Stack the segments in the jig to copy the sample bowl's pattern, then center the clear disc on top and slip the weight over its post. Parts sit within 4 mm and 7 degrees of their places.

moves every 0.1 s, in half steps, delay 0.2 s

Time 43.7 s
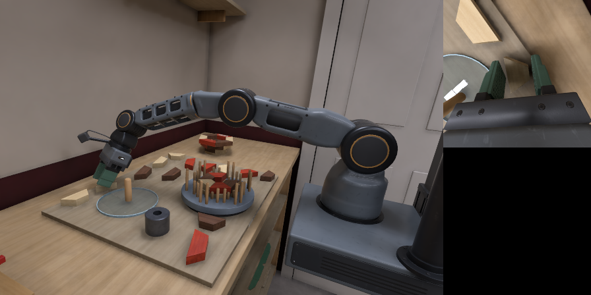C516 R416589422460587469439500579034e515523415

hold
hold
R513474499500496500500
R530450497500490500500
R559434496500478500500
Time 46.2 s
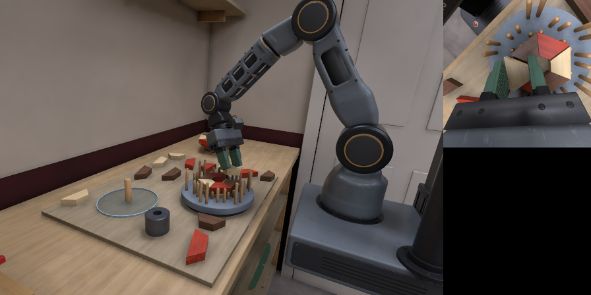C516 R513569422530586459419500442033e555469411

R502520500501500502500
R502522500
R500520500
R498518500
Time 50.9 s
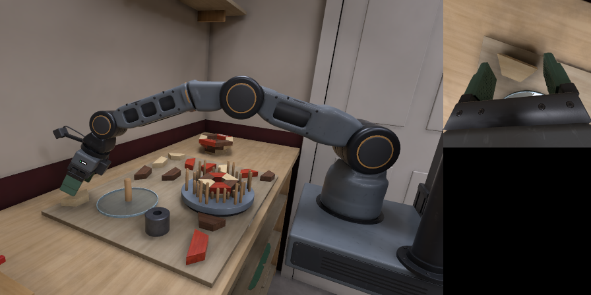C516 R408584404451587497494500600074e514515399

R500524500
R502516500
R500510502
R500506502
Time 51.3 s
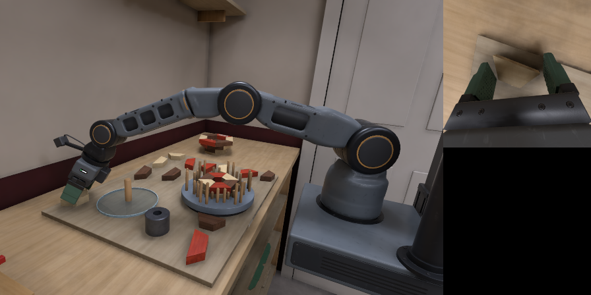C516 R408589404451587497494500600074e513518399

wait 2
R500500500500500500460
R500500500500500500460
R500502500500500500460
R500500500500500502460
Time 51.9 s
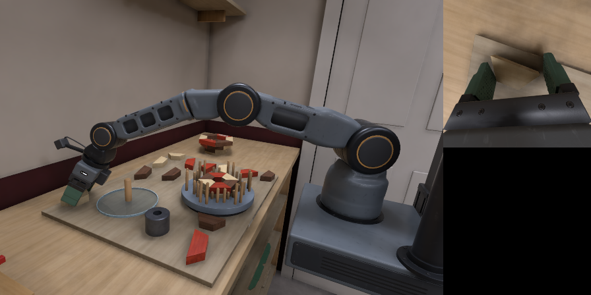C516 R408590404451587497494500600073e513519399

R500500500500500500490
R500502500500500500490
R500502500500500500490
hold
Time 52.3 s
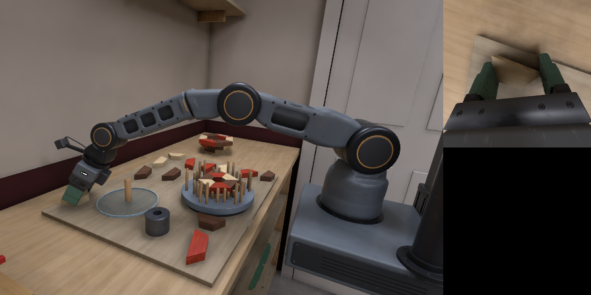C516 R408590404450587497494500600064e513519399

hold
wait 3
R509472498500498500500
R523442498502492499500
R554422499506476493500
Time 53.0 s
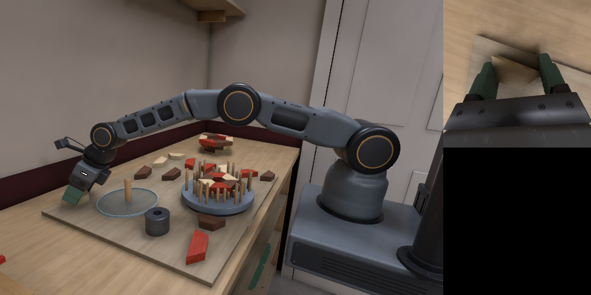C516 R408588404451587496493500600064e514516399

R586424501507460487500
R607432501506448485500
R618446499506442485500
R624460499503436486500
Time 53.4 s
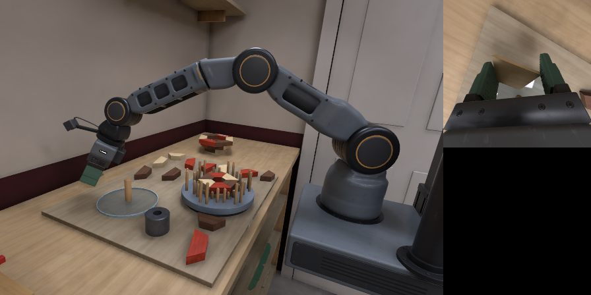C516 R425572404459590489467497594064e524494401

R629468498501432488500
R629474498498430491500
R630478498496430493500
R630484500493430496500
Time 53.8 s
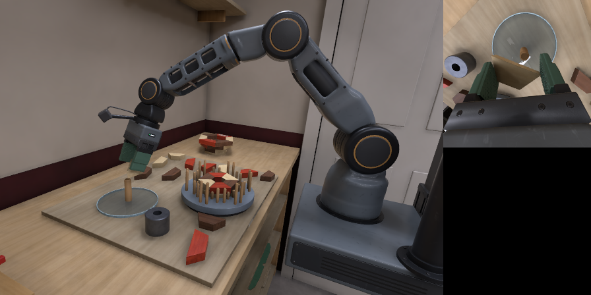C516 R452564404475593474426499567064e539478403

R632490501490428499500
R632498499485428502500
R626504499483432504500
R599514501484446504500
